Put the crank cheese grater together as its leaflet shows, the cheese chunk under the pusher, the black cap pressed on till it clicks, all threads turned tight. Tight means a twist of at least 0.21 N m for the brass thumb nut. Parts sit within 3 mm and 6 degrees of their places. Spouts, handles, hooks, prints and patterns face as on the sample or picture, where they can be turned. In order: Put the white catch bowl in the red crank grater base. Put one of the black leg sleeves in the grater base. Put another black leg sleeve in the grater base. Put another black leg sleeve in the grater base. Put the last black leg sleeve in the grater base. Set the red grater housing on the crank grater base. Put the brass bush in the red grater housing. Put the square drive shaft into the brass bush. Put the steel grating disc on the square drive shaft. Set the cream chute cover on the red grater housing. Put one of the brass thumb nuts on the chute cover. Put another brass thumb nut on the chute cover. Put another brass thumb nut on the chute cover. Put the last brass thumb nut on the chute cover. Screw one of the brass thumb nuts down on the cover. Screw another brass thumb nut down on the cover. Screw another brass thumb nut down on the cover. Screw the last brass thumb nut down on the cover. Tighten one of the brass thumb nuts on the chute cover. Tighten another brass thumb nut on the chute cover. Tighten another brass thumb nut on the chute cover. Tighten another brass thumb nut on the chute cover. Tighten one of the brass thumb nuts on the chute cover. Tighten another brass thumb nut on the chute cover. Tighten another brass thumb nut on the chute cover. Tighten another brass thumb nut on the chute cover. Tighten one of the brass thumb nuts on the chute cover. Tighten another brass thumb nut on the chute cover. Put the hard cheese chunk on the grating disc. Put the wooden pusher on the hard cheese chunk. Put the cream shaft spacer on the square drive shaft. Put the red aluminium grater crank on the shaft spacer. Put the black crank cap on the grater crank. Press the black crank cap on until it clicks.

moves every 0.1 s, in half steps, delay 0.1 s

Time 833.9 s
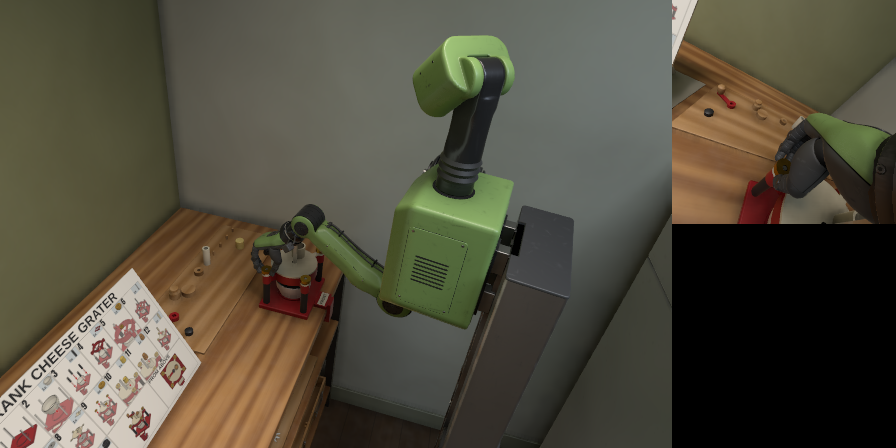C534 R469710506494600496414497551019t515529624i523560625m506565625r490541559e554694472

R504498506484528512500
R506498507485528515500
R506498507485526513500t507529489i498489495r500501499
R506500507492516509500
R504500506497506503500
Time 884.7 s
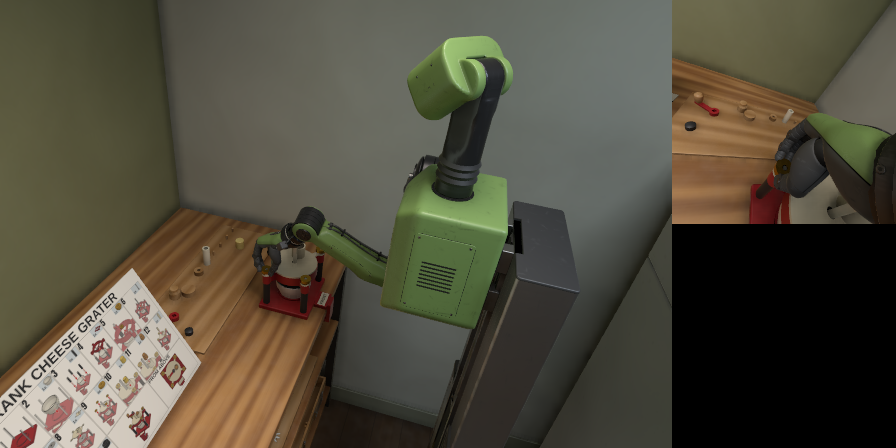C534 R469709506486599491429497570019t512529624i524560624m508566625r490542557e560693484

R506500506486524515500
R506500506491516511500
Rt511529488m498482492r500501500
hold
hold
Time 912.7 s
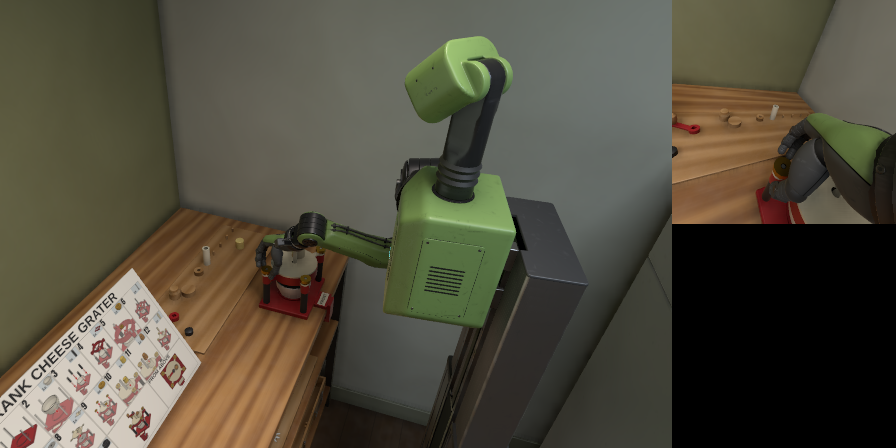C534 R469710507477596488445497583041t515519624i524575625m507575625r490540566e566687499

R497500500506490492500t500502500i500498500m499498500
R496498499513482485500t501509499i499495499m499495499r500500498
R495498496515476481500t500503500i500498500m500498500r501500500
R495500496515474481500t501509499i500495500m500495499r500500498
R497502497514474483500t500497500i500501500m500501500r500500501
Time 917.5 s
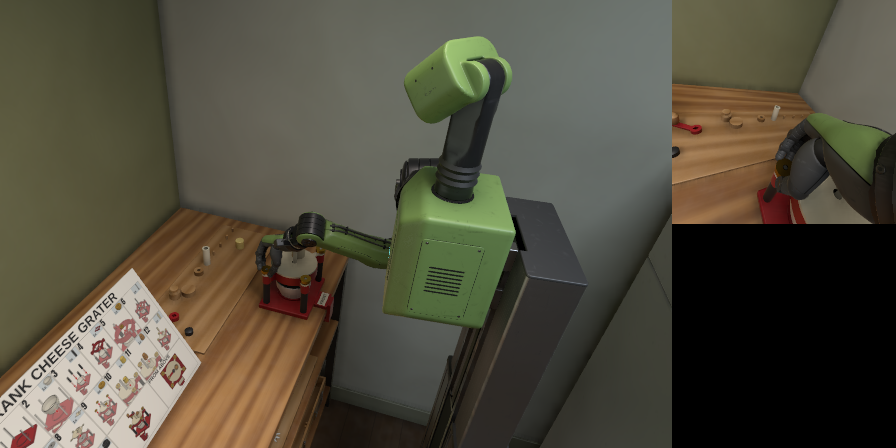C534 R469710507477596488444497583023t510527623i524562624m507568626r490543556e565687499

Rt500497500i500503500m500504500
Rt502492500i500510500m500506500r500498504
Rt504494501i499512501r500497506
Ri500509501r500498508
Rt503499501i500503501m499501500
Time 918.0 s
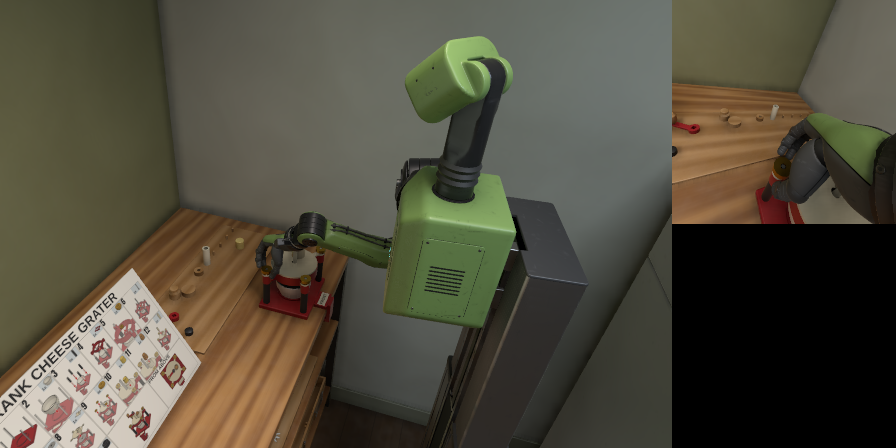C534 R469710507477597488445497583041t513519624i524575626m507575626r490540562e565687499

Ri500499500r500500504
hold
hold
R500484500500502500500
R500470503501504498500
R501466514505506494500
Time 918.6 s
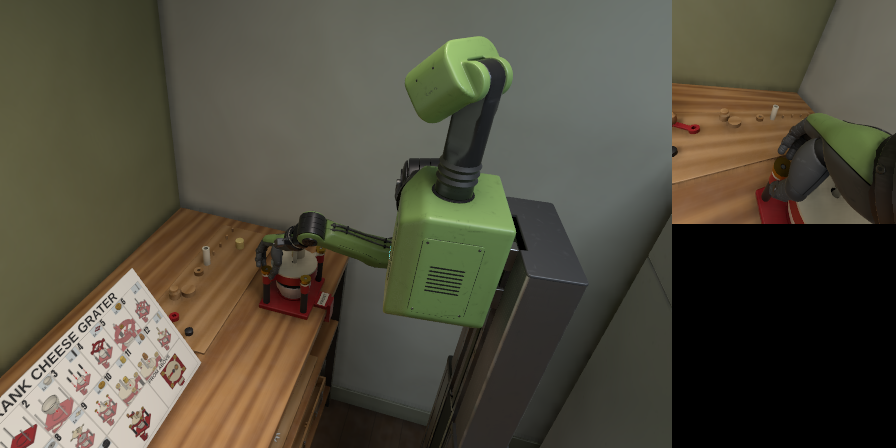C534 R469709507477597488445497584041t514519625i524575626m506575626r490540566e565687499

R503472531510504488500
R505486551517502480500
R509498564518500476500
R514500571520502472500
R514496574519502471500
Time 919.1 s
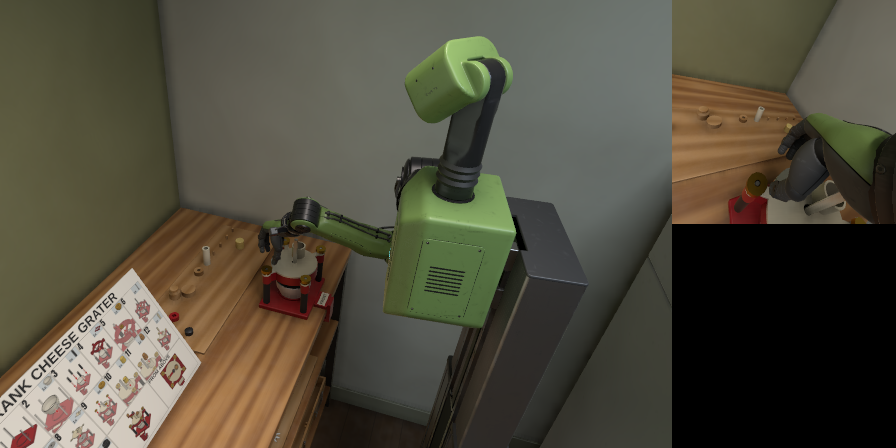C534 R471704519492600501447495585041t515519625i524575626m506575626r490540566e557682508

R517492574519502471500
R520488573517502473500
R519488565515502476500
R518494554511502480500
R512508533506500487500
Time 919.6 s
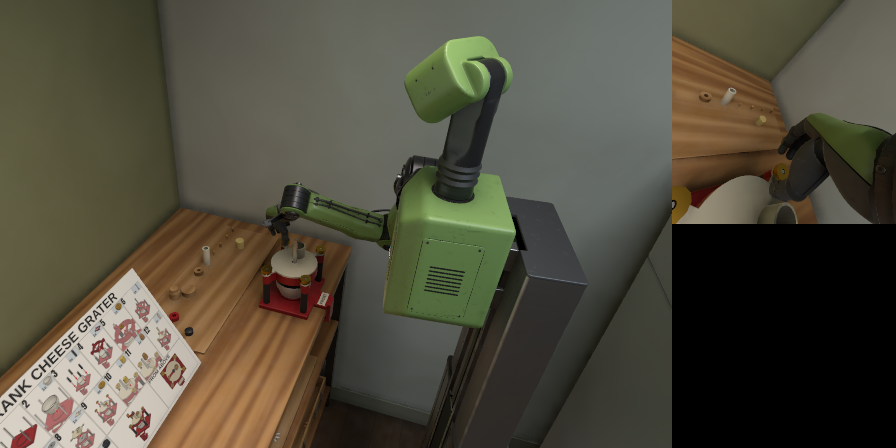C534 R477702538517597516447495585041t515519625i524575626m506575626r490540566e553676516

R506522515502496494500
R503518503
hold
hold
hold
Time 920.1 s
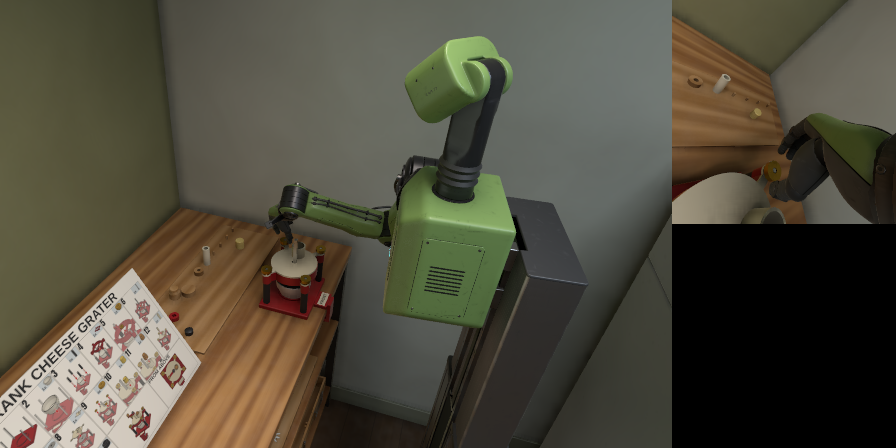C534 R478705541520596517446496584041t515519625i524575626m506575626r490540566e554676517

R498500499
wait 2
R498512499500496500500t501504499i500498499m500498499
R498524499500494500500t501509499i500496500m500496499r500501498
R500526500499494502500t500503500i500499500m500498500r500501500
R500520500500494500500t500498500r500500501
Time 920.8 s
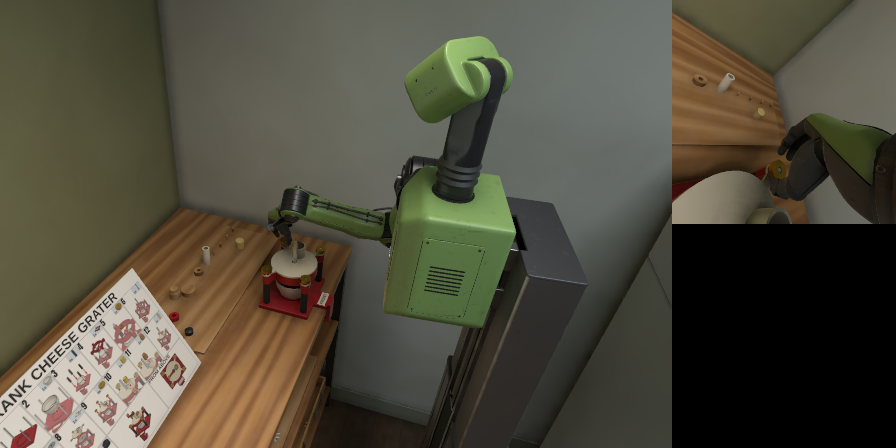C534 R478708541519597518443496582032t515525624i524572625m506572625r490541565e556677516

R501512498
hold
hold
Rt501496501
Rt501501501i500496500m500496500
R502502501500502500500t501503501i500495500m500495500
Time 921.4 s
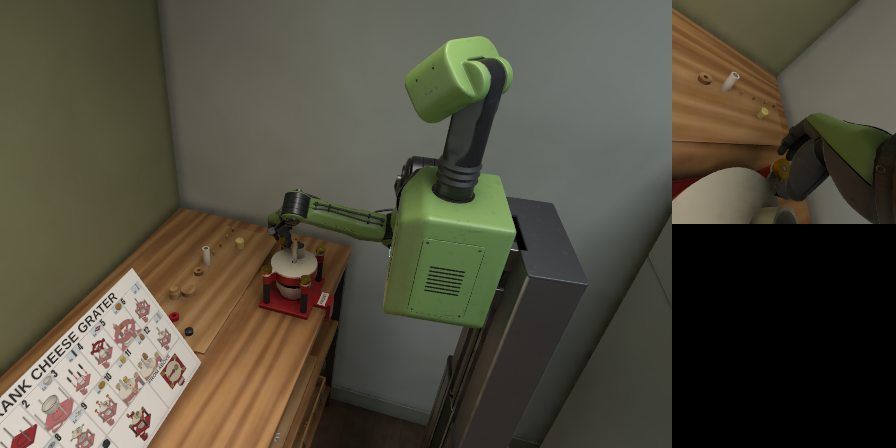C534 R478710541519597518441497581034t514523624i524572625m506572625r490540566e557677515

Ri500495500m500495500
R502502501t501504500i500495500m500495500
Rt501505500i500495500m500495500
Rt501506500i500495500m500500499
R502502501499502502500t501506500i500495500m500500499
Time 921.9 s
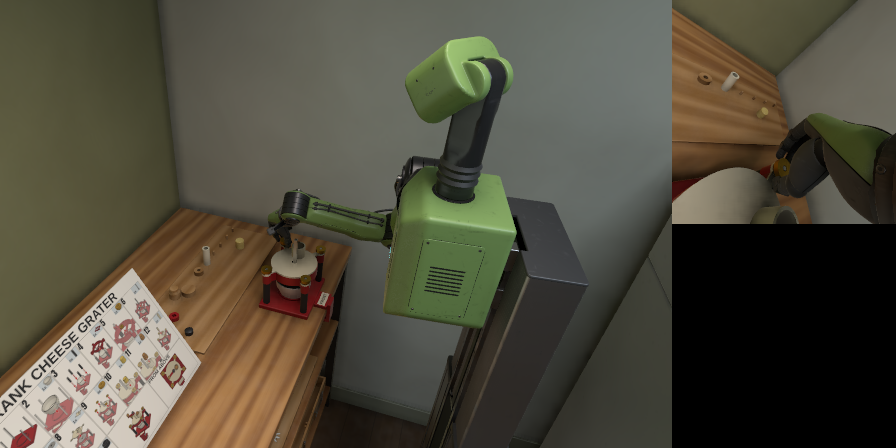C534 R478710541519597517442497581024t514527625i524564625m506567626r490540566e556677515

R503502503498512506500t501501500i500497500
R502502504495522509500t502512497i499495498m500492498r500500499
R503502505494528511500t504523492i498489496m500486495r500500497
R503500505494528511500t506531487i497485494m499483493
R505500504495528512500r500500497
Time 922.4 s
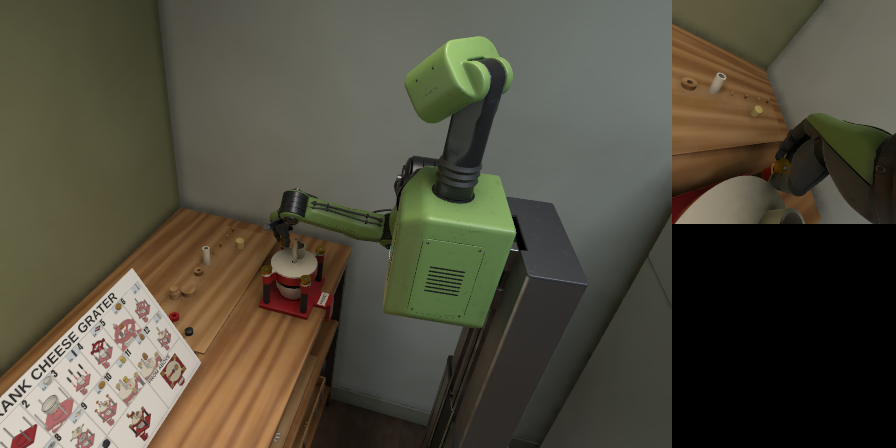C534 R478710541515598510458497591019t512530624i524561625m506566625r490540564e555677515

R505500504494530513500t507530488m499483494r500500497
R506500505496530515500
R506500505496530515500r500500497
R507500504496530515500
R507500504497528516500t509531487m499483493r500501497
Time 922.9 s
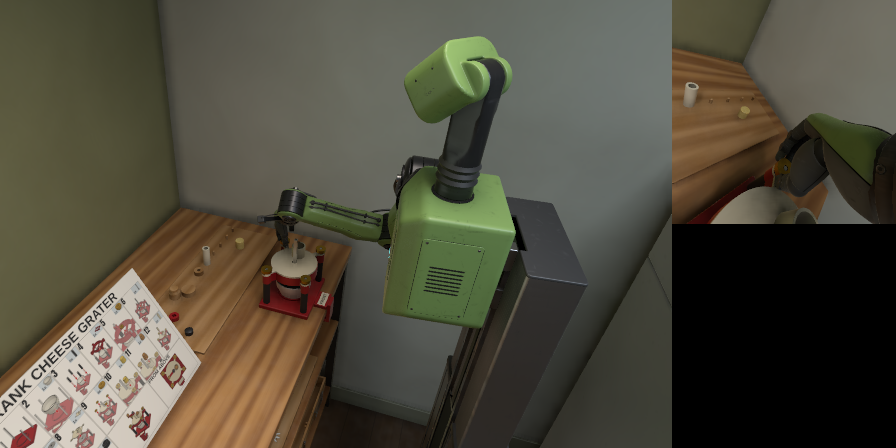C534 R478710541503600504482496598019t510530624i523560625m506567625r490540560e554677515

R509500502499528517500
R509500502498528519500
R509500502499526520500t512531488i498489496m499482493r500501498
R512500502501522521500
R512500502501520524500t515531488m498481492r500501499
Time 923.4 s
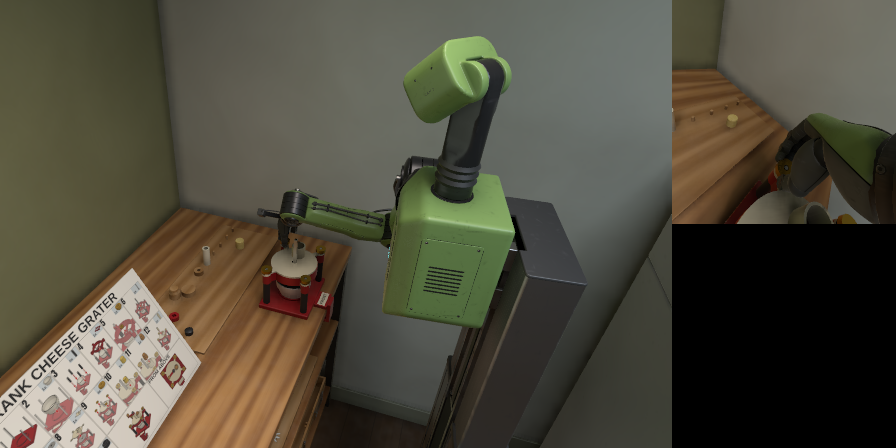C534 R477710541486599504504496600018t508530624i524559625m508568626r490542556e557677516

R513500500502516525500
R512500502502510517500
R509502502499506507500t516531488m499480492r500501499
hold
hold
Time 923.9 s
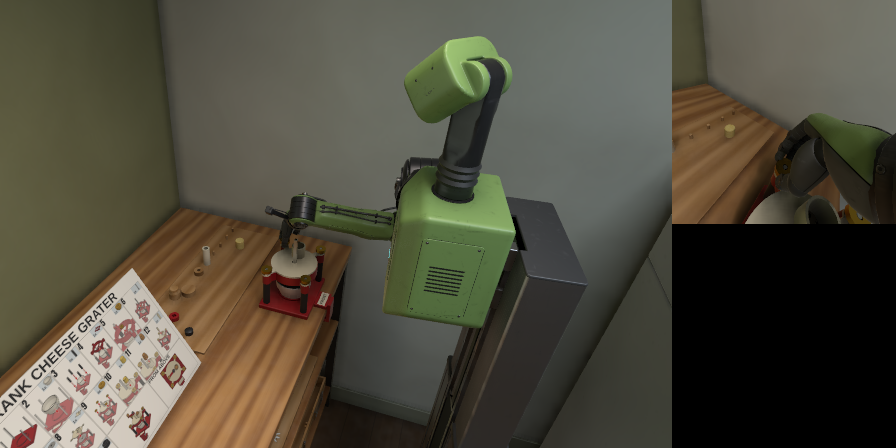C534 R478709541474596506510497599019t510530624i524560625m506568625r490543555e562675517

R506500502t508516496i498493498m499490497
Rt499500500i500499500m499500500r500499501
Rt500498500i500501500m499501500
Rt500498500i500503500m500502500
Rt501497500i499504500m500503500
Rt502491500i500509500m500507500r500499502
Rt503488500i500512499m501507499r500499505
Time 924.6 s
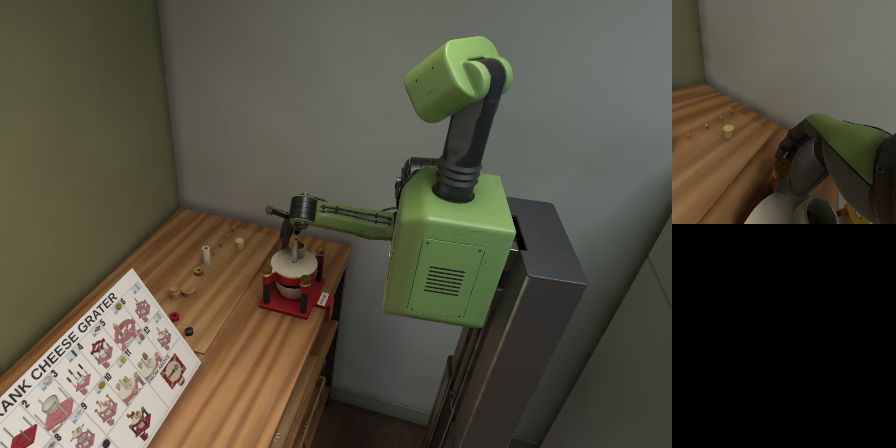C534 R479709542474596506512497599029t511526624i524567626m505573626r490542557e562675517

Rt504488500i499510499m501503499r500499505
Rt504490500i499504500m501500500r500499506
Rt504494500r500499505
Rm500499500
Rt500502501i500499500r500500502
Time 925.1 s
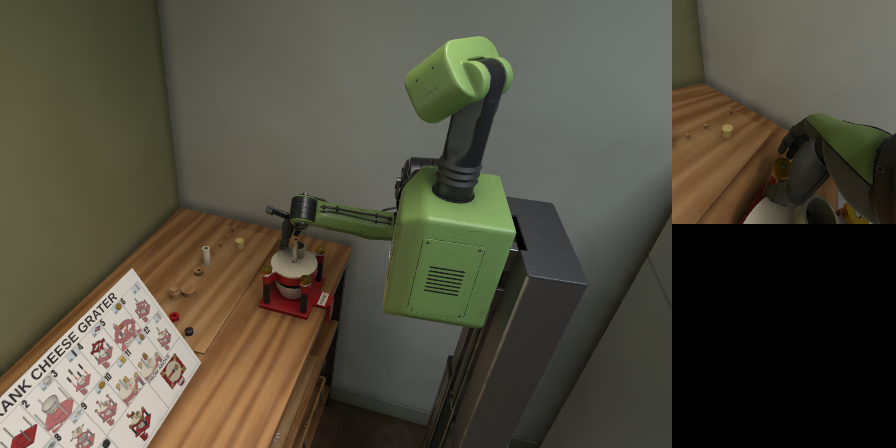C534 R479710542474596506512497599047t517514624i524575625m506575625r490540565e562675517

Rt498504501
Rt498505500
R500500500t498505500
R500492500500502500500
R500478500502506501500t499503500
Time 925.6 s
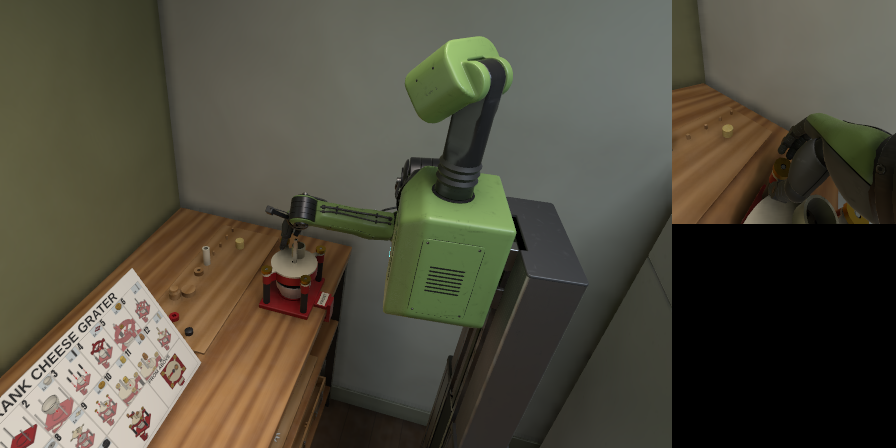C534 R479709541474596506512497599041t515519624i524575625m506575625r490540566e562675517

R495462496501504498500t500501500
R487452487501498496500t500499500
R478452479501488493500
R472456474502476491500
R470462473503470490500
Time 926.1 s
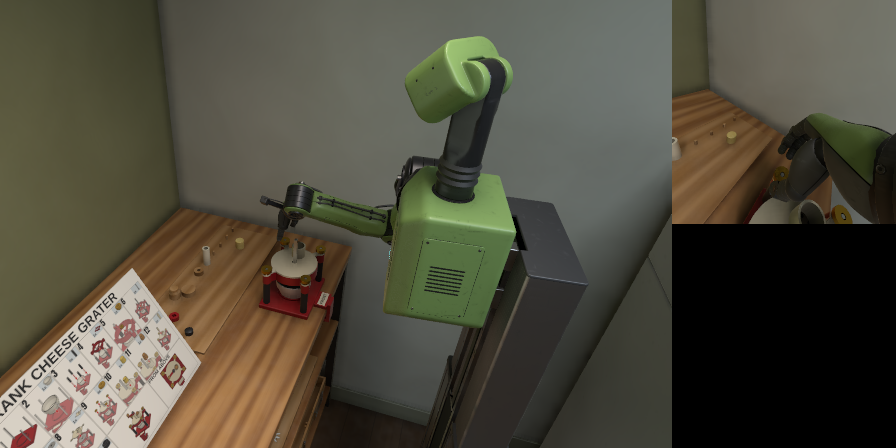C534 R475698538478597506505495600041t515519624i524575625m506575625r490540566e555676517

R469462472503468490500
R472462471503468490500
R473462473506468489500
R475464474505470491500
R479468478505474494500
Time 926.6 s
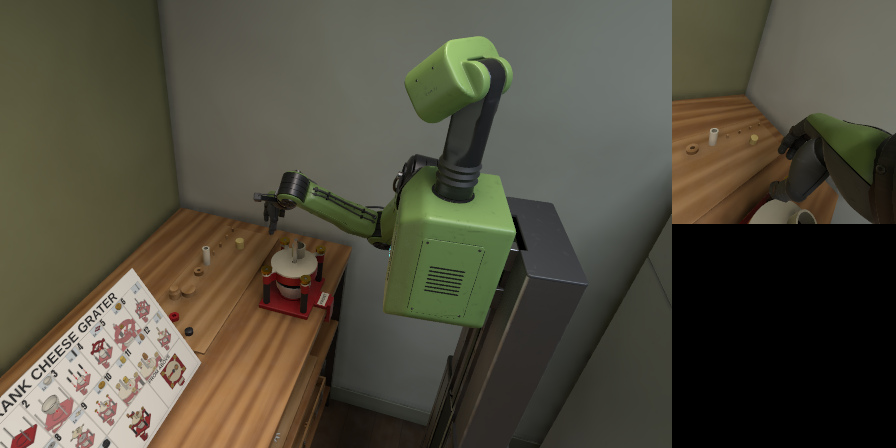C534 R468688531486599505476492597041t515519624i524575625m506575625r490540566e546677514

R486474483505480494500
R490482487504484495500
R492488491501490498500
hold
hold
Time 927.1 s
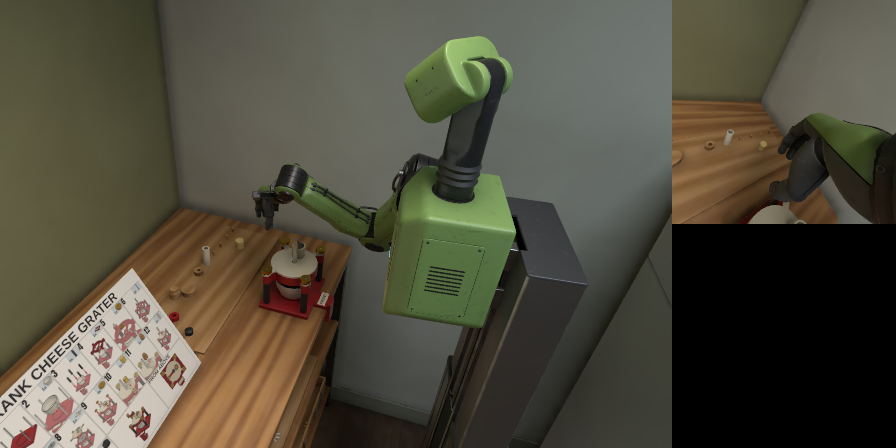C534 R465683528488599506463490593041t515519624i524575625m506575625r490540566e542677513

R500500500500500500500
hold
B500500495
B500500482
R502500501 B500500464
B500500448
B500500439
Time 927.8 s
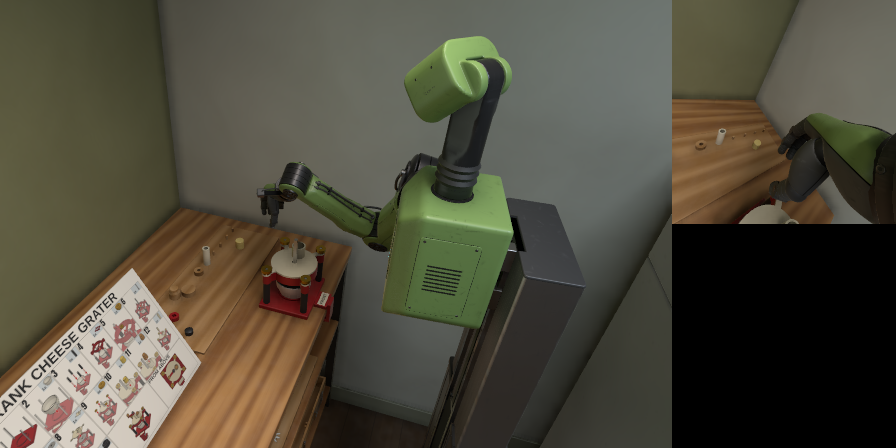C534 R473683535489599507470490595041t515519624i524575625m506575625r490540566e551677515

R504500501 B500500437
B500500442
R498500499500500500500 B500500454
B500500472
B500500490
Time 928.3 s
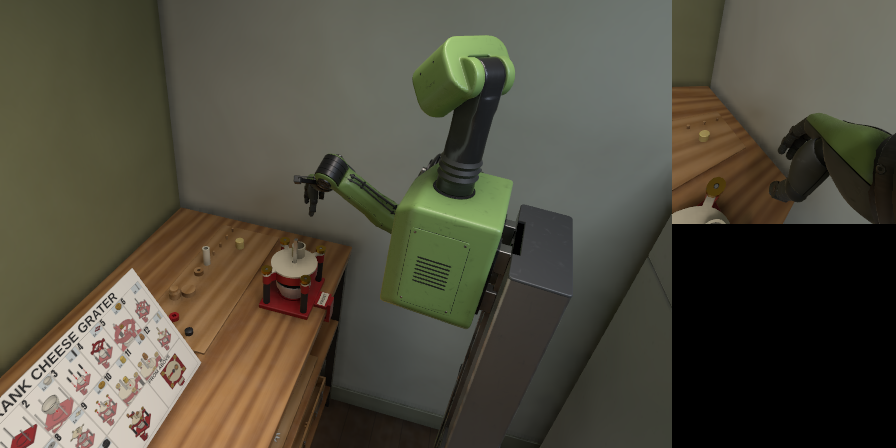C534 R498683550490599509489490599041t515519624i524575625m506575625r490540566e568677516

R496498498
hold
hold
hold
hold
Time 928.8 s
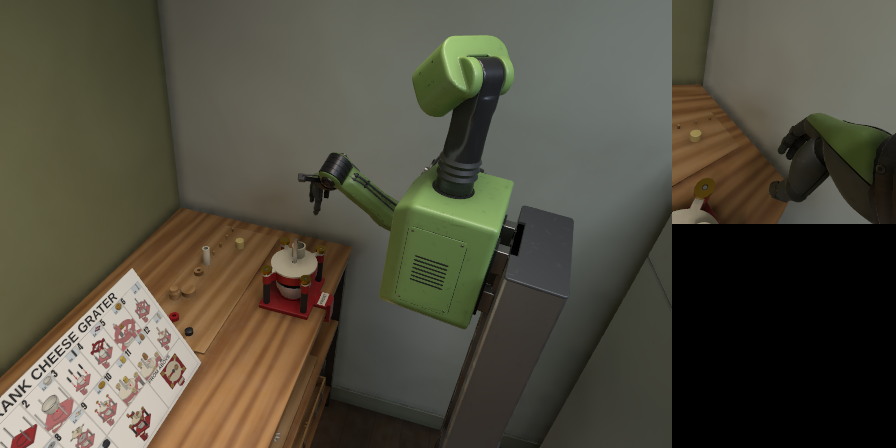C534 R500683552491599509491490599041t515519624i524575625m506575625r490540566e570677516

R500504496501494498500
R500510489501488494500
R503516484502482490500
R502520479501478487500
R502526475502472486500
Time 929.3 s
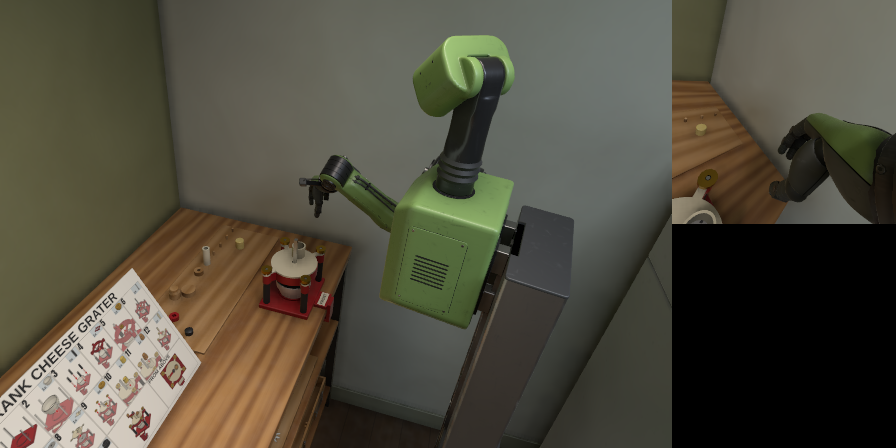C534 R500685550494599509482490598041t515519624i524575625m506575625r490540566e571678515

R504528471502468486500
R505528469505468485500
R505526469505468485500
R505526469505466485500
R507526468505466485500
